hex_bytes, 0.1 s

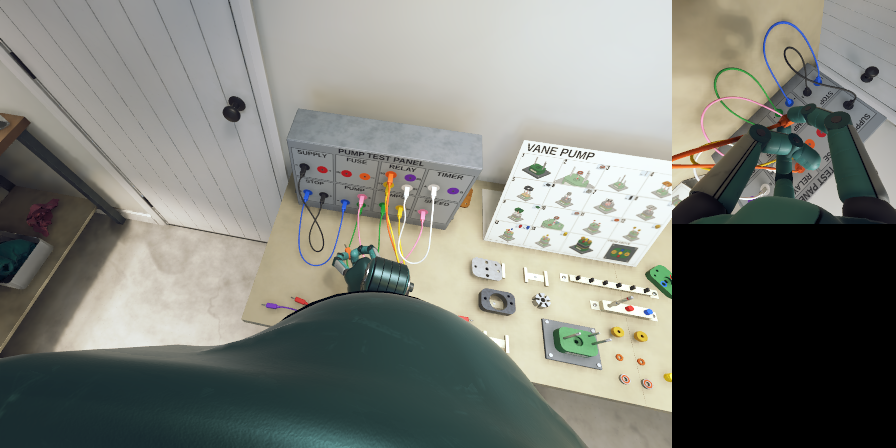R 36 708 309, -27 63 73, -22 -78 59, 20, tips 0 29 105, 12 7 149, -11 6 148. Base. Head 18 61. Camera 1713, 0 87 49, 100 0 0

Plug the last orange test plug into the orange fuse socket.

76289882780275A87DF69800800800800800800800800800800800800800800
